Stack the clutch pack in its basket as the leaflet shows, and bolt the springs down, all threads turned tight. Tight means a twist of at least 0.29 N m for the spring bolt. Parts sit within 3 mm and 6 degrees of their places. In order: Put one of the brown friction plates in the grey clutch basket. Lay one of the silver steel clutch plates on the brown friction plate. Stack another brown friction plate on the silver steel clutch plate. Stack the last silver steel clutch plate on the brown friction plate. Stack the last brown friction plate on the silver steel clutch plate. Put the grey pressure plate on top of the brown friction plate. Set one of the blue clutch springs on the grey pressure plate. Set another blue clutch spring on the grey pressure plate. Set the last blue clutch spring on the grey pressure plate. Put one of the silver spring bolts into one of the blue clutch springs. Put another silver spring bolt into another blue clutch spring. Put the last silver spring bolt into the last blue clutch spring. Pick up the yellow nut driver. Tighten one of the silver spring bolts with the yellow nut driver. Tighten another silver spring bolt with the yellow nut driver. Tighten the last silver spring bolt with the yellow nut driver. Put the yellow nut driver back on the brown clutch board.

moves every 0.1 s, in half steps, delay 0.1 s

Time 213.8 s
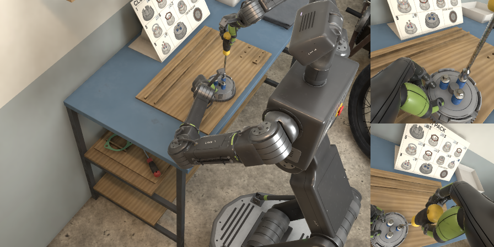C551 R543789588499600500475500597026t515526624i524567626m506567625r491540558l479540553e609732606 L532842577552576540560501420012t518473625i516436625m507456573r490459565l479461559e502800464

R501498497499612498500t501508498i499496499m500497499r500501500l500500499e406410448
R504498499499612498500t500499500i501500500m500501500r501499501l500499501e422424444
R502496499499584498500t500498500i501502500m500502500
R501496497499538498500t500496500i500504500m500504500
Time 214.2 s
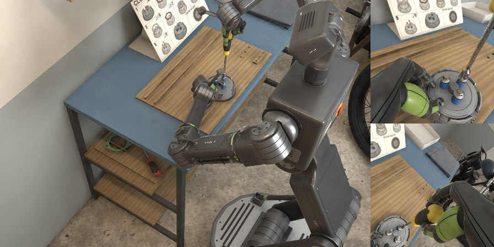C551 R543788588499600501553500585029t514524624i524568626m506568625r491540558l478540552e594718597 L532842577552576540560501420012t518473624i517436625m507456573r490459565l479461559e502800464

R502498499499510498500t501490500i500512500m500511500r500500502l501500502
Ri499511500m500509500r499500503l500500502
Rt500495500i500506500l500500504
Rt500499500r499501505
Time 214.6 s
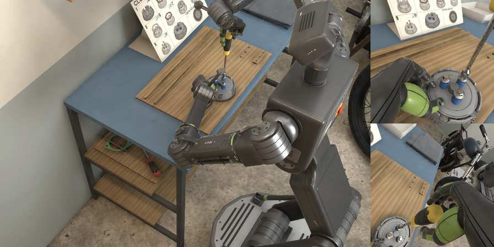C551 R543788588500600500561500579048t515515624i524579626m506578625r490539560l479539554e593718596 L532842577552576540560501420012t518473624i517436625m507456573r490459565l479461559e502800464

R501500497500470500500i500499500r500501504e513492502
R502500499500426500500r500501503l500500502
R502498499502398499500r500500502
R502496499502390499500l500500502e586510528
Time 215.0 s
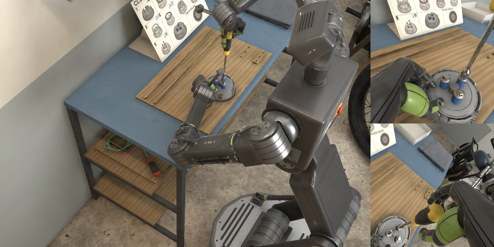C551 R543789588500600500539500592048t515515624i524579626m506579625r490540564l478539557e597717598 L532842577552576540560501420012t518473624i517436625m507456573r490459565l479461559e502800464

R501496497500388500500
R501498497500390500500l501500501e613536527
R502498499502392499500
R502498499502396499500
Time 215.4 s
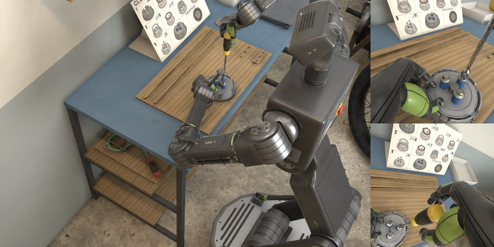C551 R543788588500600500450500586048t515515624i524579626m506579625r490540566l479539559e623724604 L532842577551576540560501420012t518473624i517436625m507456573r490459565l479461559e502800464

R499498498500402500500e593554506
R499498498500412500500
R500498500500418500500
R500498500498418501500
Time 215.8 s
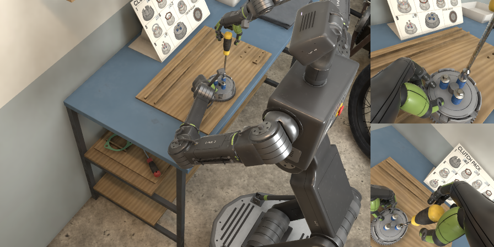C551 R543788588500600501405500532048t515515624i524579626m506579625r490540566l479539559e639734605 L532842577551576540560501420012t518473624i517436625m507456573r490459565l479461559e502800464

R500498500498420501500
R500498500500422500500e498526505
R499500498500420500500
R499500498500416500500e466526512
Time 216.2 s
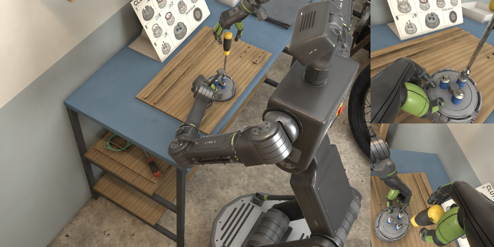C551 R543788588500600501404500474048t515515624i524578626m506579625r490540566l479539559e639739606 L532842577551576540560501420012t518473624i517436625m507456573r490459565l479461559e502800464

R499498498502410499500
R501500497501400497500
R499496498500426500500t500510500i500490500m500491500
R499498498498508501500t500512500i500487500m500488500
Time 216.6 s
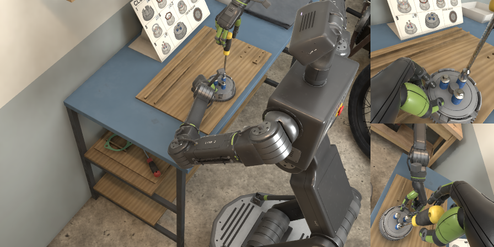C551 R543788588500600501441500419048t515515624i524578626m506578625r490540566l479539559e628742608 L532842577551576540560501420012t518473624i517436625m507456573r490459565l479461559e502800464

R502498499500576500500t500512500i500487500m500488500
R504498499501596502500t500509500m500495500
R502498495501592502500t501502499i499498499m500500499
R499498496501588502500t502509497i499495498m500497498r500500498l500500499
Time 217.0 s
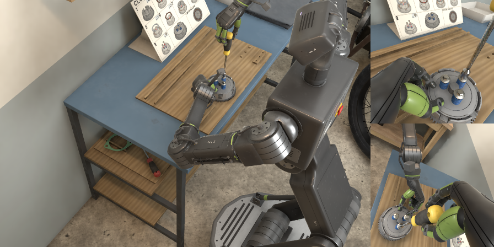C551 R543788588500600501410500456027t514525625i525567626m506568626r490540566l479539559e639743606 L532842577551576540560501420011t518473624i516436625m507456573r490459565l479461559e502800464

R497498497501584502500t503515495i498492497m500493497r500500497l500500497
R499496496499584503500t503517495i498491497e501484497
R499496498499586503500t503517496i498490498m500492498r500500497l501500497
R499496498501588502500t503516496r500500497
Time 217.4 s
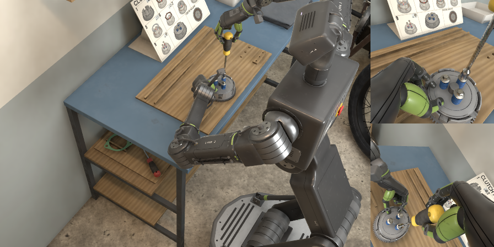C551 R543789588500600500402500518026t514526624i524567625m506567625r490540563l479539557e639740606 L532842577552576540560501420012t518473624i516436625m507456573r490459565l479461559e502800464

R499496496500594500500i499489497l501501498e434484512
R499496496498600501500r500500497l500500498
R499498496498606501500e392462501
R499496498500610500500r500501497l500500498
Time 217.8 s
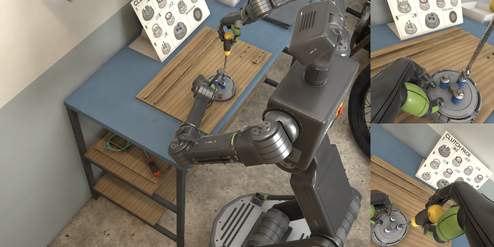C551 R543789588499600500437500578025t514526624i525566626m506567625r490540560l479540554e622735607 L532842577552576540560501420012t518473624i517436625m507456573r490459565l479461559e502800464

R499496498500612500500e380450478
R499498496499612498500e390434464
R501498497499612498500t502509498i499495499m500496499e402420449
R501498497499612498500t501500500i500500501m500500501r500499501l500500501e419434449
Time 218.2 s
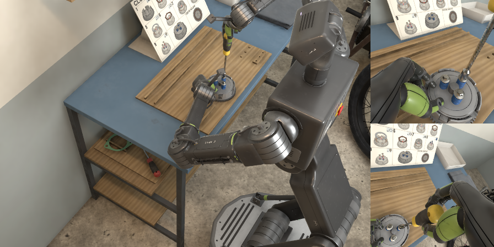C551 R543789588499600500514500599025t514526624i525566626m506567625r490541557l479540552e600722601 L532842577552576540560501420012t518473624i517436625m507456573r490459565l479461559e502800464

R501496497499590498500t500498500i500502500m500502500e441456459
R501496497499544498500t500496500i500504500m500504500
Rt500490500i500512499m500510499r500500502l500500502
Ri499512499m500510500r500500503
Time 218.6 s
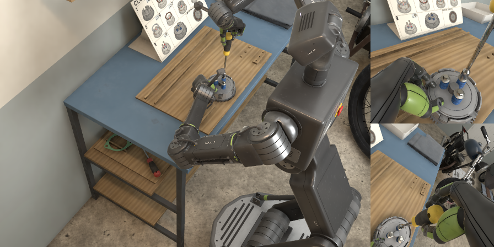C551 R543788588500600501561500579033t514522624i525570626m506570625r490540559l478540553e593716596 L532842577552576540560501420011t518473624i517436625m507456573r490459565l479461559e502800464

Rt501494500i499507499r500499503
Rt501499500m500502500r500500502l500500502
Rr500500502
R499500498500492500500r500500502l500500502
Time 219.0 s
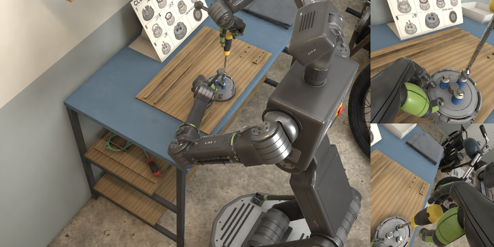C551 R543788588500600501561500580049t515515624i524579625m506578625r490539562l478540556e593716596 L532842577552576540560501420011t518473624i517436625m507456573r490459565l479461559e502800464

R502500499500454500500r500500502
R502498499500412500500r500500502l500500502e552496516
R502496499502394499500
R501498497502390499500r500501502l501499502
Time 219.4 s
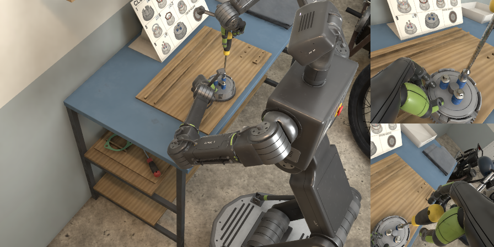C551 R543789588500600500521500598048t515515624i524579625m506578625r490539565l478540558e602716599 L532842577552576540560501420011t518473624i517436625m507456573r490459565l479461559e502800464

R501498497500390500500e605528529
R501498497500390500500
R501498497502394499500
R502498499502398499500e605554510
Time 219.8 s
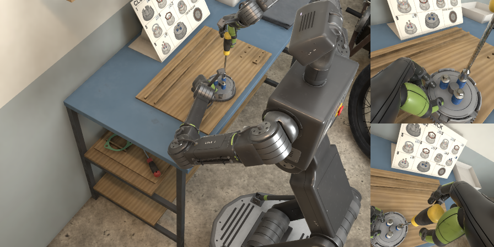C551 R543789587500600500443500582048t515515624i524579625m506578625r491540566l479539560e625725604 L532842577552576540560501420011t518472624i517436625m507456573r490459565l479461559e502800464

R500498500500404500500
R499496498498414501500
R500498500500418500500
R498498501500420500500
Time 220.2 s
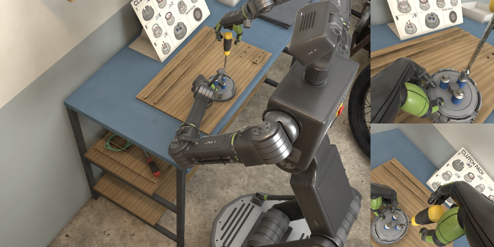C551 R543788587500600501406500534048t515515624i524579625m506578625r491540566l479539560e638732605 L532842577551576540560501420011t518473624i517436625m507456573r490459565l479461559e502800464

R498498501500420500500e510534505
R499498498500418500500
R502500499500416500500e476530510
R499498498500412500500e458534514
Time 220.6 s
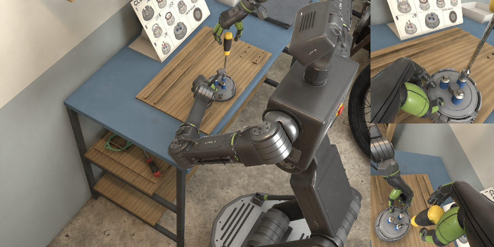C551 R543788588500600501406500467048t515515624i524579625m506578625r491540566l479539560e638740606 L532842577551576540560501420011t518473624i517436625m507456573r490459565l479461559e502800464

R499500498499404498500
R499498498500400500500t500504500i500497500m500497500
R499496498501464502500t500512500i500488500m500488500
R501498497500550500500m500488500
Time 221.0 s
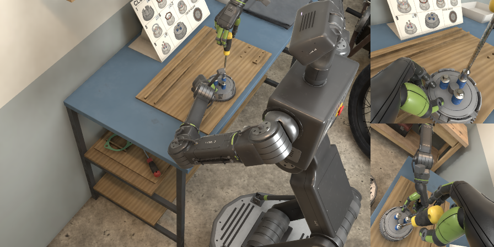C551 R543788588500600500442500418047t515516624i524578625m506578625r491540566l479539560e628743608 L532842577552576540560501420011t518473624i517436625m507456573r490459565l479461559e502800464

R506498498500590500500t500511500i500489500m500488500
R503498497501594502500t500501499i499500500m500500499
R499498496501590502500t502507498i499498499m500499498r500500498l500500498e539496491
R497498497501588502500t503514496i499495498m500497497r500500497
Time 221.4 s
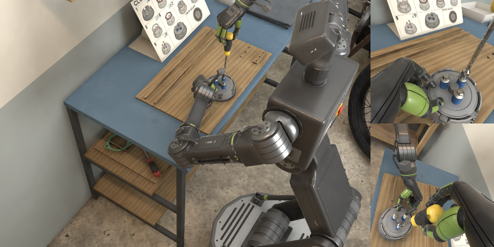C551 R543788588500600501410500456028t514524625i524568626m506566626r491540566l479539560e638744607 L532842577551576540560501420011t518472624i516436625m507456573r490459565l479461559e502800464

R497496497499586503500t502515496i499493498m500494498l501500497
R499496496499586503500t502515496i499491498m500493498r500500497
R501496497500588500500i499490498r499500497l501501497
R499496498500592500500
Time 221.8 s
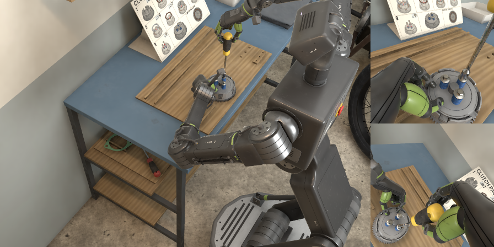C551 R543789588500600500402500519026t515527624i524569625m506566624r491540563l479539557e640743606 L532842577552576540560501420011t518472624i517436625m507456573r490459565l479461559e502800464

R497496497500598500500r500500497l500500498
R497496497500604500500i498491498l500500498
R499498498500608500500r500501497l500500498e387460497
R499498498500610500500
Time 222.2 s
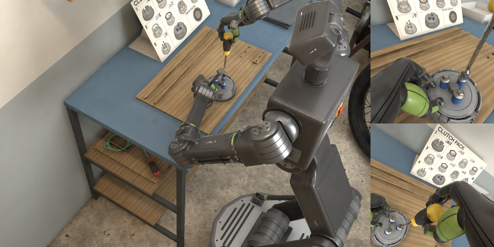C551 R543789588500600500447500585026t515527624i524569625m506566624r490540559l479540553e618735608 L532842577552576540560501420011t518472624i517436625m507456573r490459565l479461559e502800464

R501498497500612500500t503515496l500501499e389446473
R501498496499612498500t502510498i499494499m500496499e398424457
R501498497499612498500t500503500i500498500m500499500l500500501e414414445
R502496499499592498500t500499500i500501500m500501500r500500501l500499501
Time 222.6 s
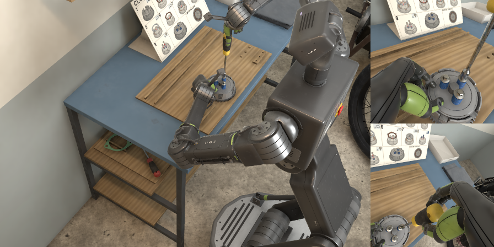C551 R543789588499600500526500597026t515526624i524569625m506566624r490541558l479541552e597721600 L532842577552576540560501420011t518472624i517436625m507456573r490459565l479461559e502800464

R502496499501512497500t500497500i500503500m500504500
R502498499499432498500t500495500i500506500m500506500
R504498499499396498500t500490500i500510500m500511500r500499504l500500502e573502522
R504498499502390499500t500492500i500506500m500508501
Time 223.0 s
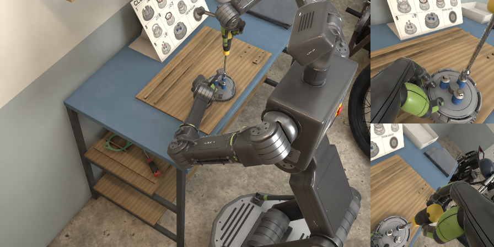C551 R542789588500600500529500596033t515523624i524572625m507570625r490541558l478540553e599720600 L532842577552576540560501420011t518473624i517436625m507456573r490459565l479461559e502800464

R501498497502390499500l500500504
R501498497502390499500r500500502e613542522
R501498497500394500500r500500502l500501503
R501498497500398500500r500500502l501500502
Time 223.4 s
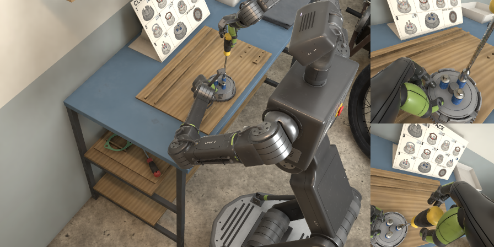C551 R543789588500600501449500586048t514515624i524579626m507578625r490540563l478539557e620725605 L532842577552576540560501420011t518472624i517436625m507456573r490459565l479461559e502800464

R500498500500404500500r500500502e587546500
R500498500500410500500r500500502
R499498498500416500500l500499501
R497498499500420500500
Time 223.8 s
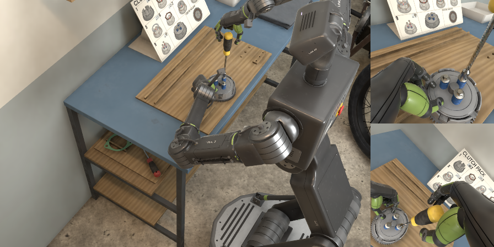C551 R543789588501600501403500524048t514515624i524579626m507578625r490540565l479539559e640736605 L532842577551576540560501420011t518472624i517436625m507456573r490459565l479461559e502800464

R498496501500420500500
R500498500500418500500e487524506
R500498500500416500500e474530511
R501500497500410500500
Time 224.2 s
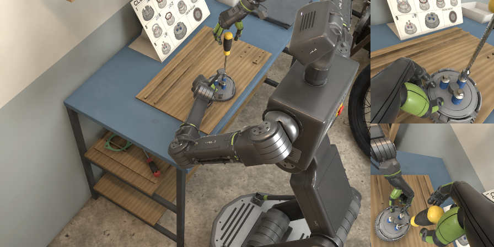C551 R543788588500600501407501464048t514515624i524579626m507578625r490540566l479539560e638741606 L532842577552576540560501420011t518472624i517436625m507456573r490459565l479461559e502800464

R499498498500402500500
R499498496500408500500t501506500i500494500m500494500
R499498496500482500500t501512500i500488500m500488500
R501500497500562500500t500512500i500488500m500487500
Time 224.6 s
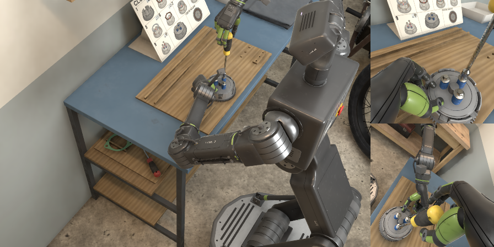C551 R543789588500600500445500416042t515518624i524575626m507575626r490540566l479539560e629742608 L532842577552576540560501420011t518473624i517436625m507456573r490459565l479461559e502800464

R506498498500594500500t500510500i500489500m500492500
R503496497501592502500t500501501m500494500
R499496496501588502500t501502499i499498499m500497498
R497498497499586503500t502510497i499497498m499495497r500501498l501501498
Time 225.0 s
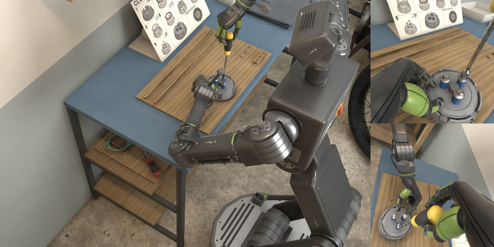C551 R543789588500600501406501467026t514524625i525565626m507565626r490540566l479539560e640743606 L532842577551576540560501420011t518472624i517436625m507456573r490459565l479461559e502800464

R497498497499584503500t503518495i498495498m499494497r500500497
R499496498501584502500i499493498r500500497l501500497e488484502
R499496498500588500500t503517496i499491498m500492498r500500497l500500497
R499496498498592501500m500491497r500500497
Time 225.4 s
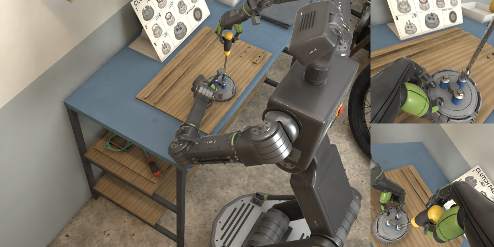C551 R543789588500600501404500529024t515527624i524566625m506565625r490540563l479539557e637740606 L532842577552576540560501420011t518472624i517436625m507456573r490459565l479461559e502799464

R499496496499598503500r500500497l500500498
R499498496500606500500r500500497l501501498
R499498498500610500500
R499498498500610500500r500501498l500501498e383462485
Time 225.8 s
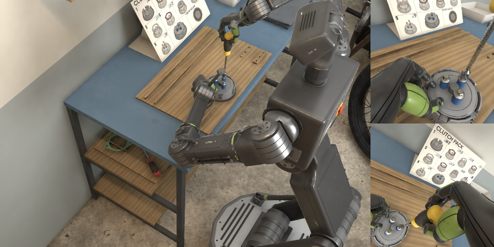C551 R543789588499600500441500580023t515526624i524565626m506564625r491540560l479540554e624736608 L532842577552576540560501420011t518472624i517436625m507456573r490459565l479461559e502799464

R499498496499612498500e388442471
R501498497499612496500t501511497i499494498m500495498e400422454
R501498497499612498500t500503500i500499500m500499500r500500501l500500501e415416444
R501498497500598500500t500499500i500502500m500502500r500499501e436446454
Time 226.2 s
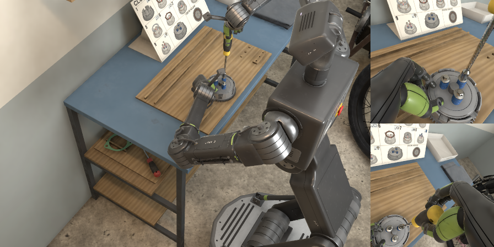C551 R543789588499600500529500596024t515526624i525565625m506565625r491541558l479541553e597720599 L532842577552576540560501420011t518472624i517436625m507456573r490459565l479461559e502800464

R501496497499558498500t500497500i500504500m500504500
Rt501494500i500508500m500508500r500500501
Rt501488500i499512500m500513500r500500502l501499503
Rt500492500i499509500m500510500l500499504
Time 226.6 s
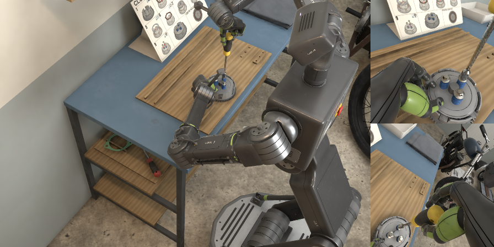C551 R543789588500600500561500579032t515523624i525570626m506569625r491540559l479541554e593717596 L532842577552576540560501420011t518472624i517436625m507456573r490459565l479461559e502800464

Rt500496500m500505500r500500502l500499504
Rr499500502
Rl500500502
Ri500499500r500500502
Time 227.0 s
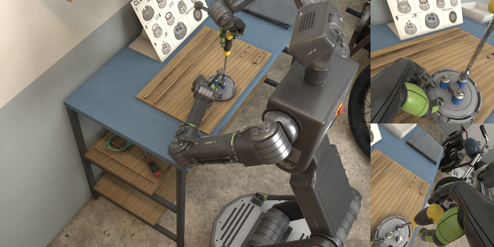C551 R543789588500600500560500580049t515515625i524579626m506579626r490540562l479539558e593718596 L532842577552576540560501420011t518472624i517436625m507456573r490459565l479461559e502800464

R499498498500490500500r500500502
R500498500500450500500r500500502
R502498499500410500500r500500502e555496517
R503498497500392500500
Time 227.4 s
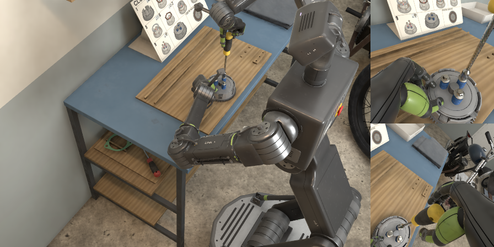C551 R543789588500600500547500588048t515515625i524578626m506579626r490540564l478539559e595718597 L532842577552576540560501420011t518472624i517436625m507456573r490459565l479461559e502800464

R503498497502390499500
R501498497502390499500e605528529
R499498498500390500500
R499498498500394500500
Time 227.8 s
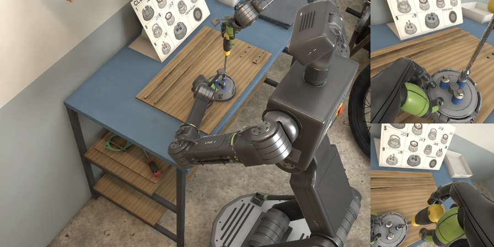C551 R543789588501600500468500595048t515515625i524578626m506579626r490540566l478539559e614720603 L532842577552576540560501420011t518472624i517436625m507456573r490459565l479461559e502800464

R502498499500400500500e604554509
R500498500501406502500
R499496498501414502500
R500498500500418500500
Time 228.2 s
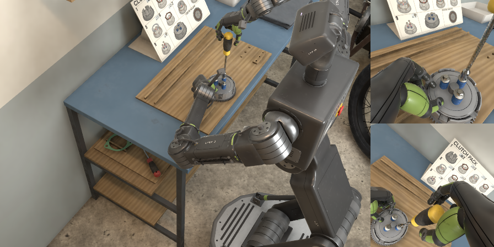C551 R543789588500600501408500539048t515515625i524578626m506579626r490540566l478539559e638734605 L532842577552576540560501420011t518472624i517436625m507456573r490459565l479461559e502800464

R500498500500420500500
R500498500500422500500e505524502
R499498498500420500500e492524507
R499498498499416498500e474524511
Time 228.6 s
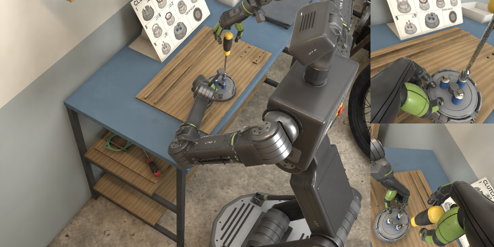C551 R543788588500600501402500481048t515515625i524578626m506579626r490540566l478539559e640739606 L532842577552576540560501420011t518472624i517436625m507456573r490459565l479461559e502800464

R499498498499414498500e456522513
R499500498500406500500
R499500498500402500500t500504500i500496500m500496500
R499498498500464500500t500512500i500487500m500487500
